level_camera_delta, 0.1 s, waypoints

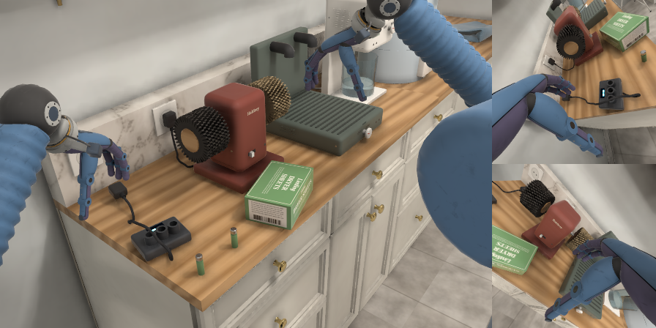R 186 390 958, 0 100 0, -76 0 65, 116, tips 15 -27 139, 23 111 142, 6 111 142, -11 111 137. L -298 471 698, -1 100 0, -27 0 -96, 116, tips 15 27 139, 23 -111 142, 6 -111 142, -10 -112 137. Camera 636, -3 52 86, 100 5 0

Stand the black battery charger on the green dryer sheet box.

R500500500500500500500 L523514506499519499500
